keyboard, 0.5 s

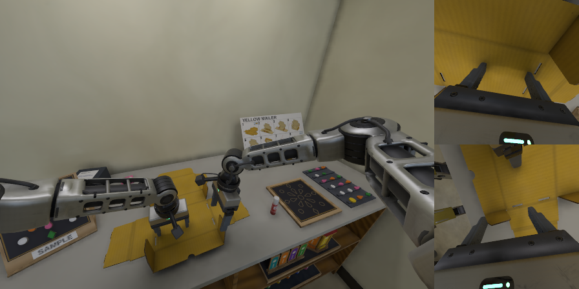R 4 435 325, -21 97 -8, -32 1 95, 88. L -155 495 316, -5 99 14, -94 0 -33, 84. Base. Camera 1291, 0 46 89, 100 0 0

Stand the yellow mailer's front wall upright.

R> a14 r4 w40 x2 L> z2
